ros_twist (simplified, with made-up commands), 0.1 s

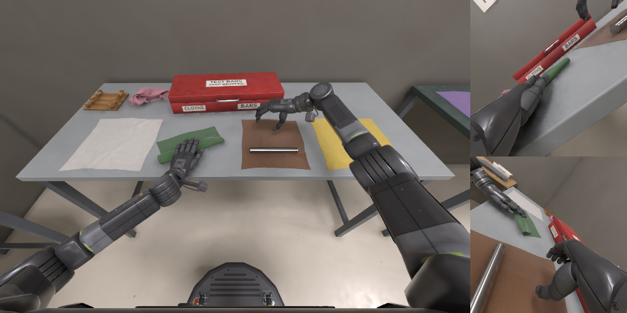R 650 -130 926, 11 33 -94, 32 88 34, 62, tips 15 8 124, 21 85 126, 4 85 125, -13 86 121, -27 88 109. L 512 169 823, 47 -5 -88, -88 7 -47, 31, tips 55 -104 74, 27 -145 94, 5 -153 102, -18 -145 97, -40 -123 85. Base. Head 0 49. Camera 84 0 1396, 64 0 -77, 0 -100 0

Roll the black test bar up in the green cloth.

right_twist: {linear: {x: 0.000, y: 0.000, z: 0.000}, angular: {x: 0.00, y: 0.00, z: 0.00}}
right_gripper: {position: 0.062}
right_thumb: {thumb_x: 0.000, thumb_y: 0.000, thumb_z: 0.000}
right_index: {index_x: 0.000, index_y: 0.000, index_z: 0.000}
right_middle: {middle_x: 0.000, middle_y: 0.000, middle_z: 0.000}
right_ring: {ring_x: 0.000, ring_y: 0.000, ring_z: 0.000}
right_little: {little_x: 0.000, little_y: 0.000, little_z: 0.000}
left_twist: {linear: {x: 0.061, y: 0.023, z: -0.005}, angular: {x: 0.00, y: 0.00, z: 0.00}}
left_gripper: {position: 0.029}
left_thumb: {thumb_x: 0.000, thumb_y: 0.000, thumb_z: 0.000}
left_index: {index_x: -0.009, index_y: 0.013, index_z: 0.010}
left_middle: {middle_x: 0.000, middle_y: 0.000, middle_z: 0.000}
left_ring: {ring_x: 0.000, ring_y: 0.000, ring_z: 0.000}
left_little: {little_x: 0.000, little_y: 0.000, little_z: 0.000}
cmd_vel: {linear: {x: 0.000, y: 0.000}, angular: {z: 0.00}}
head: {pan: 0.00, tilt: 0.00}
